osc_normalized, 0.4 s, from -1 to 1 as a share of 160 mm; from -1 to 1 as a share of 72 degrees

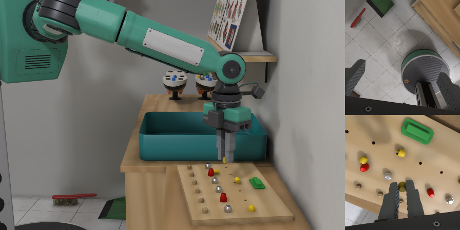R 277 -818 92, 0 -2 -100, 11 -99 2, 12. L 551 371 437, 0 0 -100, 0 -100 0, 110. Base. Camera -349 -1546 431, 53 81 -24, 84 -55 0

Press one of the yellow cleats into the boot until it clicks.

[-0.187, 0.636, 0.203, 0.005, -0.001, 0.034, 1.00, -0.002, 0.003, 0.000, 0.000, 0.000, 0.000, -1.00, 0.000, 0.000, 0.000]
